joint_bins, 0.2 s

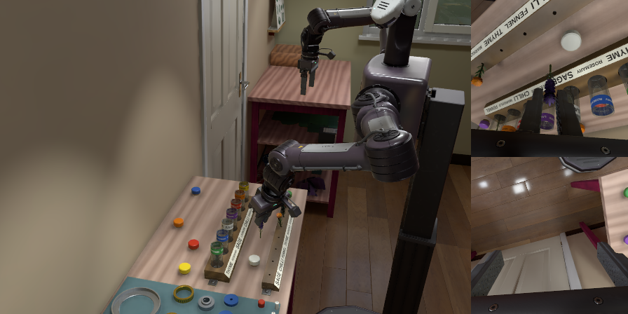R joints 162 56 -146 118 -84 34 135, 397 -320 366, 0 0 -100, 0 100 0, 110. L joints 72 110 -94 133 -48 -2 81, 330 350 154, 31 -24 -92, 49 87 -6, 15. Torso joints 868. Base. Camera -45 1392 912, 36 -82 -44, -91 -41 1

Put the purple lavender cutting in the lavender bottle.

129 129 128 129 127 128 128 255 135 99 148 124 104 122 157 31 128 128 128 128
